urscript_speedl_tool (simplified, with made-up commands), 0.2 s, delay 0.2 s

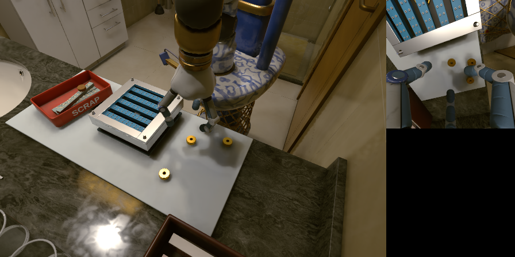R 11 375 345, -1 100 -1, 97 2 24, 68, tips 0 -50 147, 32 18 139, -34 19 141. Camera 481, 3 77 64, 100 -4 0

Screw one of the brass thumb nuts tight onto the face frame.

speedl(in_tool([-0.001, 0.000, 0.068, -0.01, 0.00, -0.03]), a=5)
rq_move(177)
set_thumb([0.000, 0.042, -0.041])
set_index([-0.006, -0.002, -0.003])
set_middle([0.000, 0.000, 0.000])
